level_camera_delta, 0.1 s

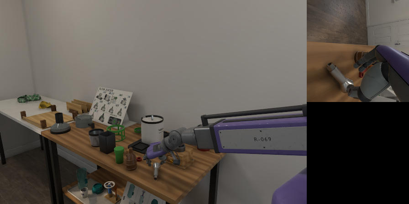R 8 523 897, 8 83 56, -100 5 7, 40, tips 15 20 122, 23 75 123, 6 76 123, -9 32 78, -19 32 71. Base. Camera 596, 0 25 97, 100 1 0

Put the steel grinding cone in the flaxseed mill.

R501517504498500503499t500500500i500500500m500500500r500500500l501501500 B500500500
